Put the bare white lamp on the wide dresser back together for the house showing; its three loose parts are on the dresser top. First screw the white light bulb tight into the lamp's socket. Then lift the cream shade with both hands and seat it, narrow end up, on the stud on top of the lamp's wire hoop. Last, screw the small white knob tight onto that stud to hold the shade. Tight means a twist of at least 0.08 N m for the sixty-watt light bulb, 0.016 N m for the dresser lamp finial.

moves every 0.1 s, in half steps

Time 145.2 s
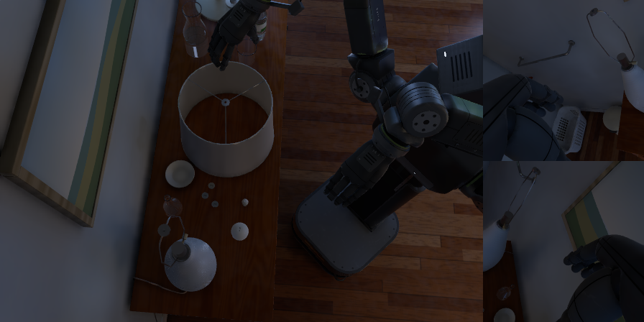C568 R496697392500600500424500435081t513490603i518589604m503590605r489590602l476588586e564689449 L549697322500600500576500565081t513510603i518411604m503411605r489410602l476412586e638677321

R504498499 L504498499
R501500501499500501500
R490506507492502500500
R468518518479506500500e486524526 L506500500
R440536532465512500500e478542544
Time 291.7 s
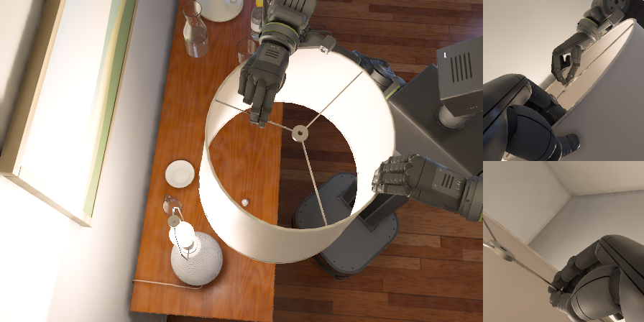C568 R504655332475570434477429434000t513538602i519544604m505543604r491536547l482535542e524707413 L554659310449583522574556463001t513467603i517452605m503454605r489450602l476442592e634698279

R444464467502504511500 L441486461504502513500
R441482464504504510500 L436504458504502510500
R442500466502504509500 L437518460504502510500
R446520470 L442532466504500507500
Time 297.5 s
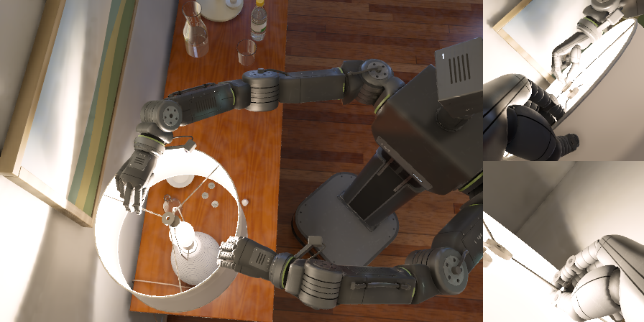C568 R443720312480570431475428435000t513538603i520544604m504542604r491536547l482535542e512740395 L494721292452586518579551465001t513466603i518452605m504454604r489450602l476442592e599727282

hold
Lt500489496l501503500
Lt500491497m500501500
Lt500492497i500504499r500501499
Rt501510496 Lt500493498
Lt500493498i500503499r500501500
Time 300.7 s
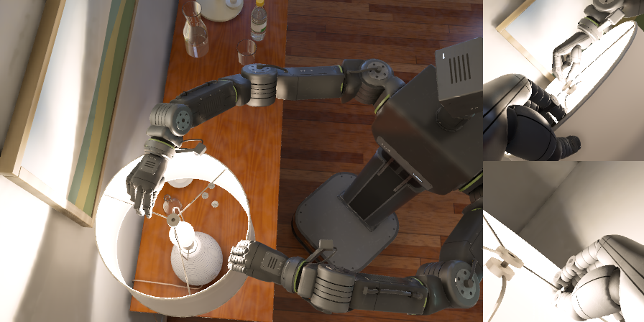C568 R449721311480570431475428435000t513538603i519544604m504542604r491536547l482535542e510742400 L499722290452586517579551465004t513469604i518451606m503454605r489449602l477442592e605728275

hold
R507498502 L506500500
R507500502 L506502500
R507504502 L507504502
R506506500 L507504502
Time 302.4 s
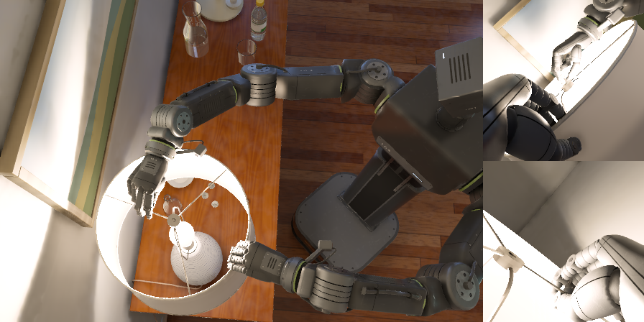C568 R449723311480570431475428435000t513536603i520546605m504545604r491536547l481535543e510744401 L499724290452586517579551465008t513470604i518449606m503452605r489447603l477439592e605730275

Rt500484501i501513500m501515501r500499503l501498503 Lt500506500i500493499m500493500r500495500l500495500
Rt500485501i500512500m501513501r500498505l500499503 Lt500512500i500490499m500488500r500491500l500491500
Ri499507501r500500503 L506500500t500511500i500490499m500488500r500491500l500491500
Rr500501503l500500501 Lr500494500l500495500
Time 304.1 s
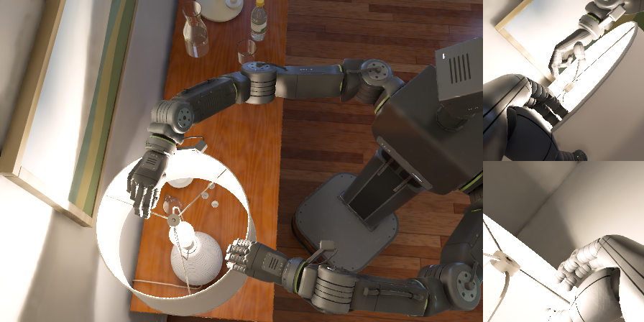C568 R449720313480570431475428435027t513519604i520559606m505559605r492534556l482533550e510743403 L500722289452586518579551465033t513483604i517438605m503438605r489436603l477435592e606729274

R519456542 L519476497
R523444549 L521472497
R532428557504502499500 L524470494
R541418563506504497500 L527470492
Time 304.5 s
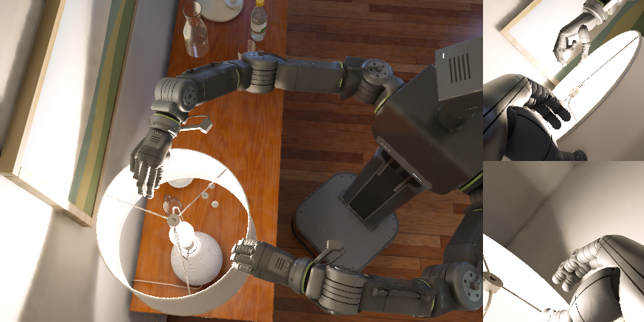C568 R453710322480570432474429434027t513519604i520559606m505559605r492534556l482533550e510740408 L503718289452586517579551465033t513483604i517438605m503438605r489436603l477435592e607727274

R550416573509508495500 L532472488e514484495
R559424581509508495500 L536474486
R566450591510508496500 L541476482
R571476600510508496500t499498500i500502499m500502500e516498590 L542478484
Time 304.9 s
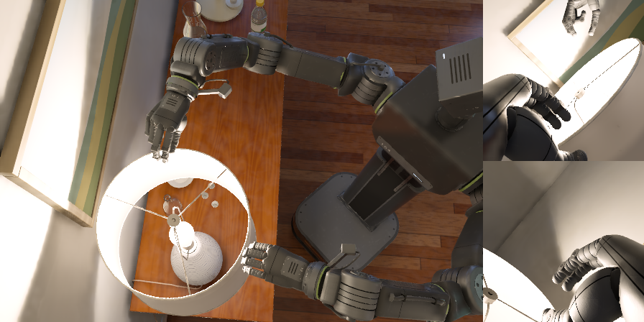C568 R462699337478574437469433432027t513519604i520559606m505559605r492534556l482533550e512734419 L509713286452586517579551465033t513483604i517438605m503438605r489436603l477435592e611725272

R571508603507508496500e523516609 L539478484
R570534601506508495500t500497500i500503500m500503500 L533482486
R566558594506508495500t500497500i500503500m500503500 L528486489
R562572587507508496500t500497500i500503500m500503500 L520490493
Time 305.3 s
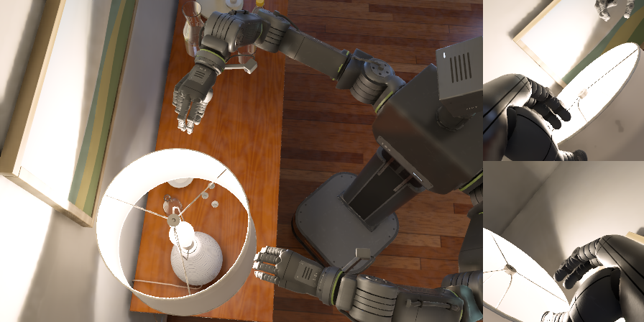C568 R474705355476577441463436432034t513516604i520562605m505563605r492534556l482533550e517739439 L514710284452586517579551465033t513483604i517438605m503438605r489436603l477435592e615724269

R560584575509510495500t500497500i500503500m500503500
R556594565512512495500t500497500i500503500
R551604551515514492500t500497500i500503500m500503500
R545614538516516491500t500497500
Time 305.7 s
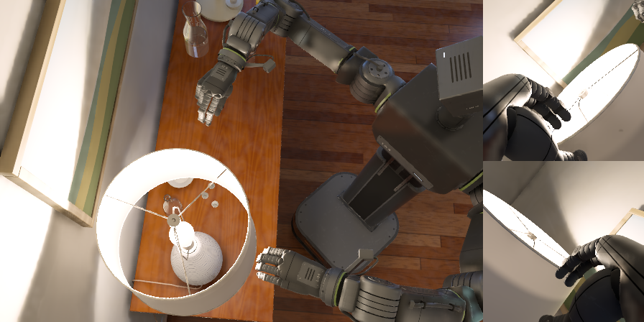C568 R482722367473581448456442432041t512513604i520566605m505566605r492534556l482533550e527746458 L514710283452586517579551465033t513483604i517438605m503438605r489436603l477435592e616724269

R537620526518518490500t500496500i500503500m500503500
R532624514518520490500 L504500499
R525624504518520490500t500497500i500504500m500503500
R523624498516518491500t500498500
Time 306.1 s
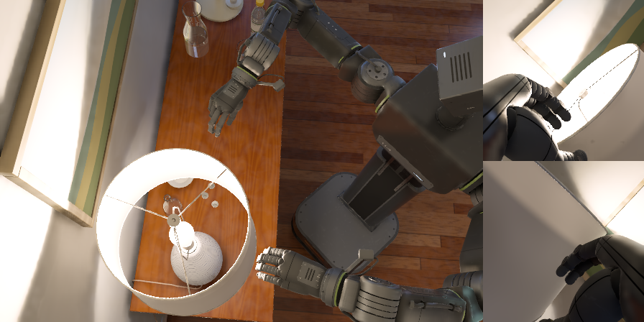C568 R487745370472587460444451433048t512509604i520570605m505569605r492534556l482533550e536748467 L514710283452586518579551465033t513483604i517438605m503438605r489436603l477435592e615724269

R520626495513516491500
R520626493512514492500
R519626491512510492500
R517626492510508493500e494510500
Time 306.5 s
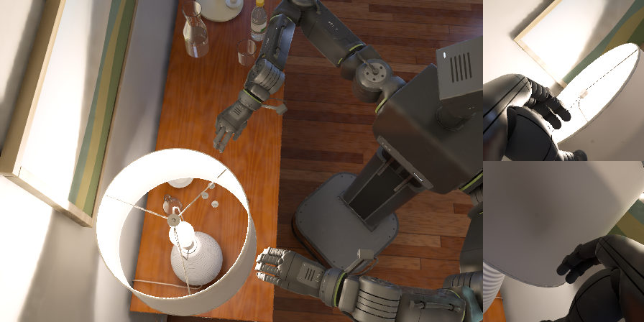C568 R489768369473591469436459435049t512508604i520571605m505570605r492534556l482533550e539748469 L514710283452586517579551465033t513483604i517438605m503438605r489436603l477435592e615724269

R517626492509506495500e489514494
R517626492507504496500
R519626491504504496500
R520626493503502497500
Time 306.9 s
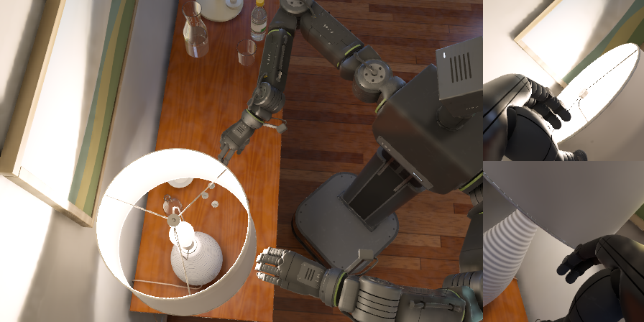C568 R492791368475593473433463435049t512508604i520571605m505570605r492534556l482533550e537750468 L514710283452586517579551465033t513483604i517438605m503438605r489436603l477435592e615724269

R522626491503502497500
R520626493504502499500
R522626491504502499500
R525624491504502499500
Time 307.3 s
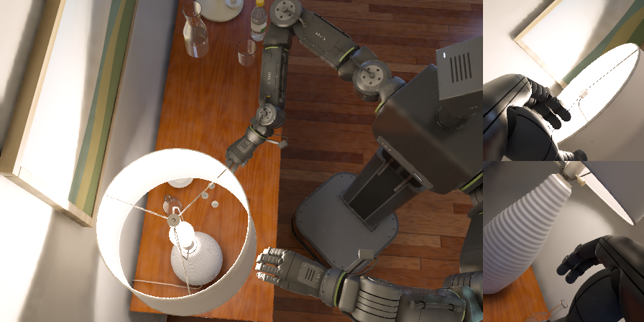C568 R495814366476594475432466435049t512508604i520571605m505570605r492534556l482533550e532754464 L514710283452586517579551465033t513483604i517438605m503438605r489436603l477435592e615724269

R526624490504504499500
R526624490
R526624490501504499500
R527624492501504499500e469558445
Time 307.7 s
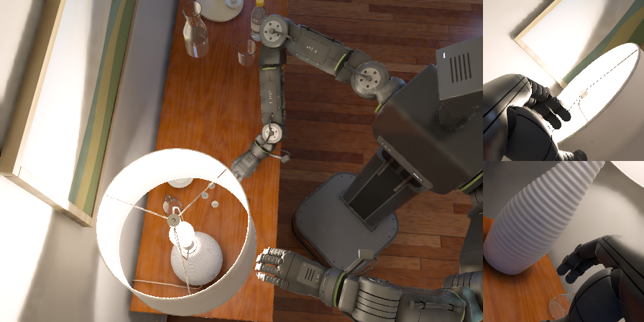C568 R499837365477594477430467436049t512508604i520571605m505570605r492534556l482533550e526762456 L514710283452586517579551465033t513483604i517438605m503438605r489436603l477435592e615724269

R527618492504504499500e472558442
R526610490504504499500
R522594491503504500500
R520576493
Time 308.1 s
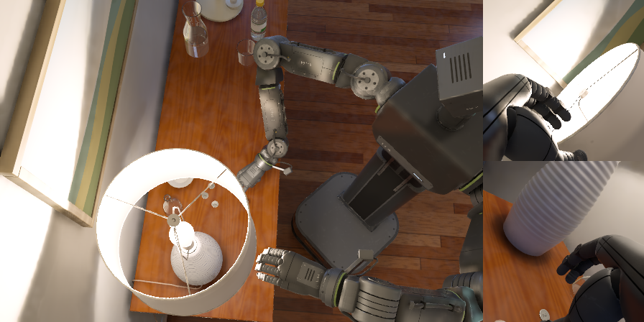C568 R503856363477595479428469438049t512508604i520571605m505570605r492534556l482533550e522773446 L514710283452586517579551465033t513483604i517438605m503438605r489436603l477435592e615724269

R516554497
R511536498501502499500
R507518499
hold
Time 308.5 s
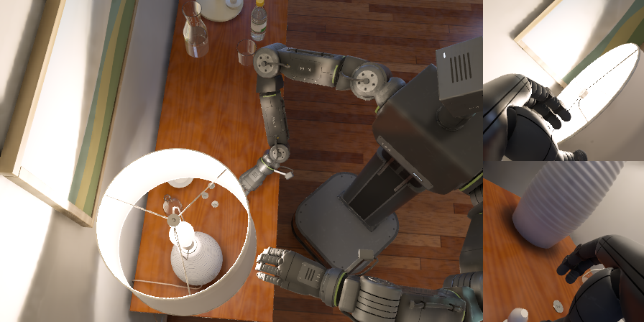C568 R504862363477595480428469438049t512508604i520571605m505570605r492534556l482533550e522778443 L514710283452586517579551465033t513483604i517438605m503438605r489436603l477435592e615724269

hold
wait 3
R500498500
L503498500
R499498499
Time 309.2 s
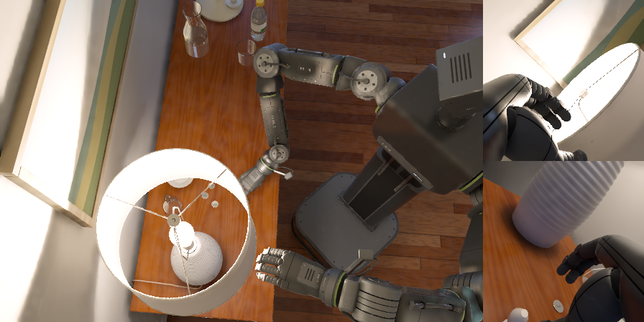C568 R504862363477595480428470438049t512508604i520571605m505570605r492534556l482533550e522778442 L514710283452586517579551465033t513483604i517438605m503438605r489436603l477435592e615724269

R500498500
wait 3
Rt500499500 L506500500
Rt500496501i499505501m499491497
Rt500489501i496511501m499479486
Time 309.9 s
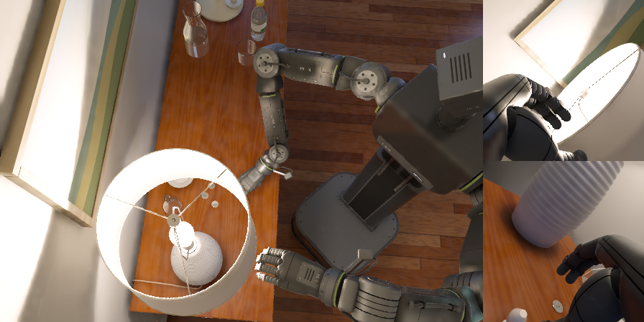C568 R504862363477595480428470438050t512507604i520572605m505568604r492534556l482533550e522778442 L514710283452586517579551465033t513483604i517438605m503438605r489436603l477435592e615724269

Rt501485500i495515500m500469468
Rt500486498i494513498m501476464
Rt500491498m501488473
hold
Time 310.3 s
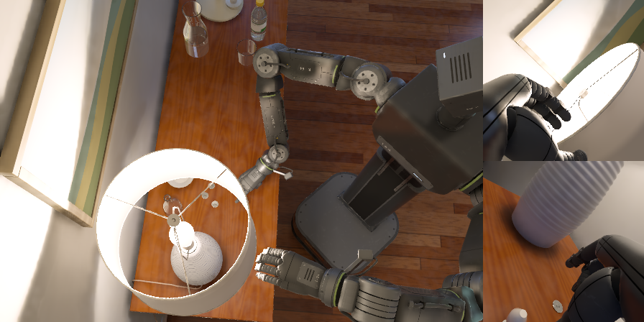C568 R504862363477595480428470438059t512491604i513589604m505537567r492534556l482533550e522778442 L514710283452586517579551465033t513483604i517438605m503438605r489436603l477435592e615724269

Rm500500495
hold
R503500500t500502500i500499500
R501502499
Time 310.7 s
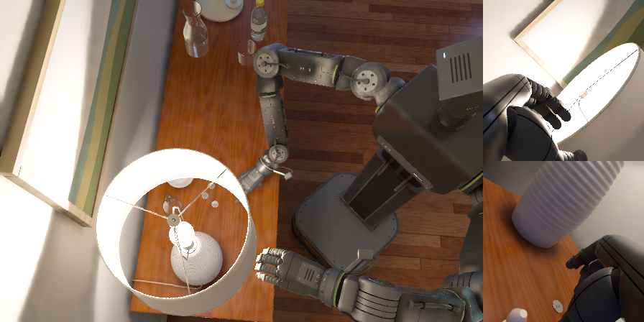C568 R504862363477595480428470438058t512491603i513586605m505537562r492534556l482533550e522778442 L514710283452586517579551465033t513483604i517438605m503438605r489436603l477435592e615724269

R501508499t500504501i500498501
R502514496t500502501
R502520496t500504501i500498500l501499500
R502524496t500509501i500495501r500500499
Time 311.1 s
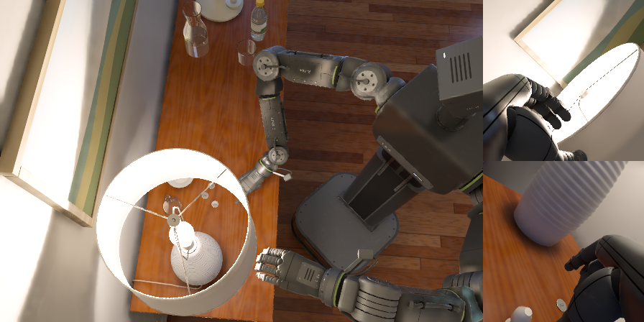C568 R503865362477595480428470438053t512494604i513583606m505537562r492534556l482533550e522780441 L514710283452586517579551465033t513483604i517438605m503438605r489436603l477435592e615724269

R502526496t500502500i500499500r500500499
R500528494t500504500i500496500r500499500e497516479
R500528494i500497500r500499500
R499528496t500501500i500500499r500500501
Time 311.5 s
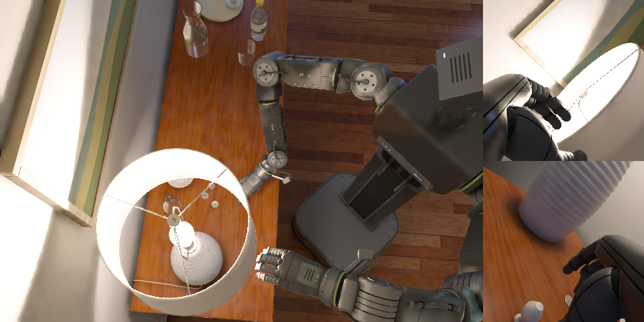C568 R503871361477595480428470438046t512499605i513578606m505537562r492533555l482532550e522783438 L514710283452586517579551465033t513483604i517438605m503438605r489436603l477435592e615724269

R500526497t500504500i500497500r500501500
R501526499t500504500
R501524499t500509500i500491500
R501524499t500502500i500498500
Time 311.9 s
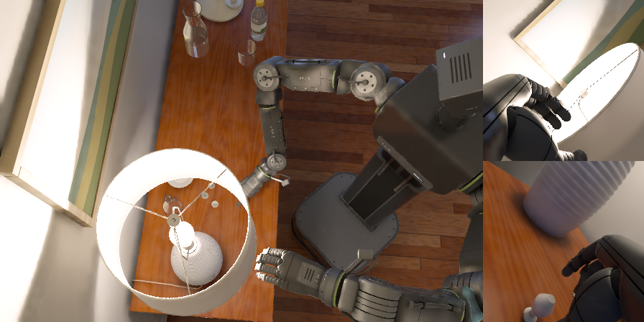C568 R503876361477595480428470438037t512505605i513573606m505537562r492534555l482532550e523786436 L514710283452586517579551465033t513483604i517438605m503438605r489436603l477435592e615724269

R501522499t500506500i500493500m500500499r500500498l500501499
R500520500t500501500i500498500m500500501r500499500l500500501
R501516499t500507500i500497500r500500501l500500501
R501510499t500502500i500496500m500500501r500500501l500500501
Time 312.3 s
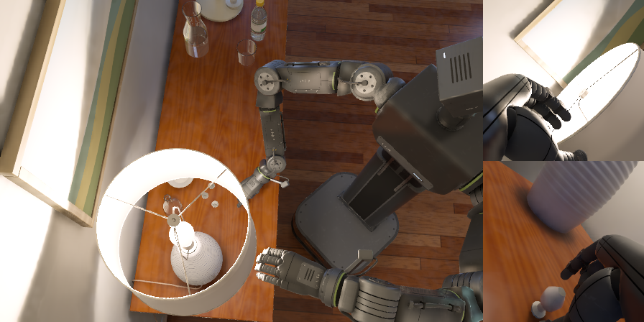C568 R502879360477595480428470438031t512510605i513570606m505537563r492534556l482533550e524788434 L514710283452586517579551465033t513483604i517438605m503438605r489436603l477435592e615724269

R501506499t500503500
Rt500503500i500496500
Rt500504499i500496499m500500499
Rt500500499i500499500
Rt500501500
hold
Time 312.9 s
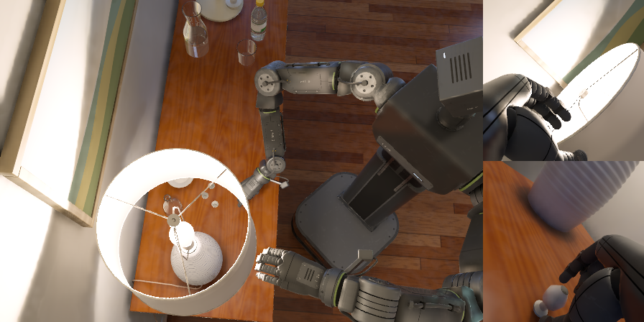C568 R502880360477595480428470438026t512513604i513565606m505537562r492534556l482533550e524789433 L514710283452586517579551465033t513483604i517438605m503438605r489436603l477435592e615724269

R503500500t500500501i500499500
R501502499t500505500i500494499r500500499l500500499
R499502499t500502500i500498500r499500500l501500500
Ri500499500r499500500l501500500
R501500499t500506499i500495499r500500499
